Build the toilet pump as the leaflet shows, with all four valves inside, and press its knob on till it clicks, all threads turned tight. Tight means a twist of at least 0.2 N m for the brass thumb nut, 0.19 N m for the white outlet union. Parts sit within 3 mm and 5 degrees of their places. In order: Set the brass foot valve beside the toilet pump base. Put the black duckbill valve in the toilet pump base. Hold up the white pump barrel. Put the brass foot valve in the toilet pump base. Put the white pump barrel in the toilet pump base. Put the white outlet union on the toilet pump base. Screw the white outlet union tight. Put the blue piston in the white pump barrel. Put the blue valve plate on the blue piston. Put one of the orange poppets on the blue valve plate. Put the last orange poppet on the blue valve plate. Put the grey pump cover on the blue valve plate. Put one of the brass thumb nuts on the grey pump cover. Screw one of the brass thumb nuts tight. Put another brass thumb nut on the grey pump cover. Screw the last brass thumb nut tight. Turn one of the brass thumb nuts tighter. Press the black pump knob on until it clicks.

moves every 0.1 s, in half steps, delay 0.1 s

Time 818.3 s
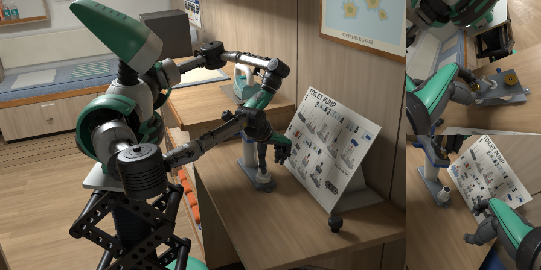C525 R539640498502600501571498570058t515510624i524583625m506583625r490540566l479539559e461594422 L532638557500600500586500550015t517470624i525439625m505440625r490457556l478459551e503587630

R510510492500502500500 Lt498492498i499504499m500504499
R525522483500506500500 L498498500500504500500t501500500i500499500m500499500
R543534470500514500500 Lt501501500i500499500
R560542463500522500500 L500498500500500500500t500501500i500498500m500498500
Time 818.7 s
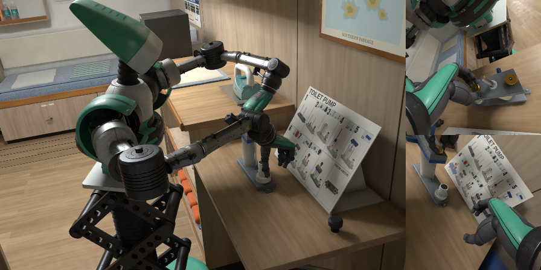C525 R544644495501600501574498567058t515510624i524583625m506583625r490540566l479539559e462595423 L532638557500600500587500549019t518472625i525438626m505438626r490457556l478459551e504587629

R572546457500530500500 Lt499501500i500497500m500498500
R580546454500534498500 L500496500500500500500t499504500i500493500m500494500r500501501l500501501
R584546450500536498500e535506522 L500480500t498508499i499492499m501490499r500500503l501502503
R585548448498536498500 L500464500500498500500t498506500i499494500m501493500r500501504l501502505
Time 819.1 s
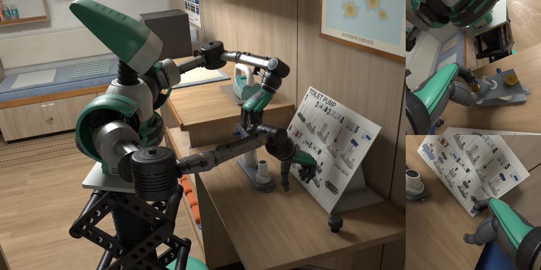C525 R559653486501600501587499549058t515510624i524583625m506583625r490540566l479539559e468598426 L532637557499600500587500549029t517476624i525432625m505432626r490458557l478460552e504587629

R581548448498536498500 L504460504500490500500t498502500m501496500r500503504
R574554449500534498500 L508468510500480500500r500502506
R566550453500530498500 L515478517500470500500l500500502
R554544458498526498500 L521486521500464500500e481488529
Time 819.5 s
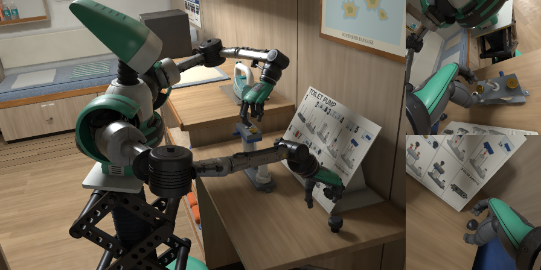C525 R573662477501600501595499531058t515510624i524583625m506583625r490540566l479539559e474600430 L533630558500600500582500557035t516478624i524429626m506428626r490460563l479461556e502585631

R535528474498520498500 L527496525500462500500r500500502l500500502
R519514485498514498500 L527500527500460500500
R508504492500508498500 L527508529500460500500l500500502
R504500496500504500500 L525510527500460498500
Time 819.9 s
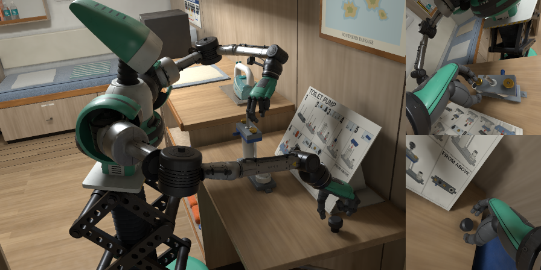C525 R580668472501600501598499518058t515510624i524583625m506583625r490540566l479539559e478603434 L539630564500600500561500579035t516478624i524429626m506428626r490460566l478461558e498584638

R502498500500502500500 L523512527500460498500
R500498502 L521514525500460500500
L519518525500460500500e477504531
L517520525500460500500e475504531
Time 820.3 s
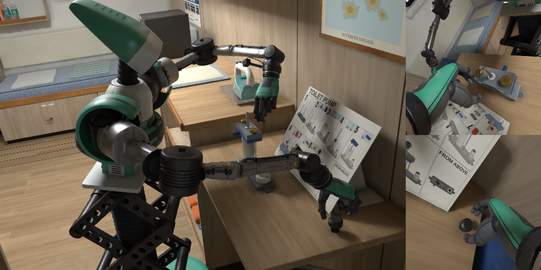C525 R580668472501600501598499517058t515510624i524583625m506583625r490540566l479539559e479603434 L544633569500600500537500593035t516478624i524429626m506428626r490460566l478461559e494586644

Re500494500 L515520525500460498500e472504533
L513522525500460498500e473508531
L511526525500460500500e471508531
L509530526498460500500e473506529
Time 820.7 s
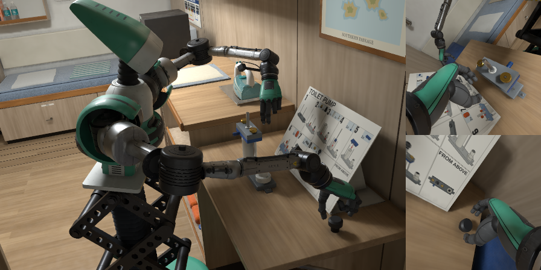C525 R580668472501600501598499517058t515510624i524583625m506583625r490540566l479539559e479602434 L547638574500600500509500600035t516478624i524429626m506428626r490460566l478461559e488587650

L507530524498462500500e471508527
L505534526500462500500
L503538526500460500500
L503540528502458498500
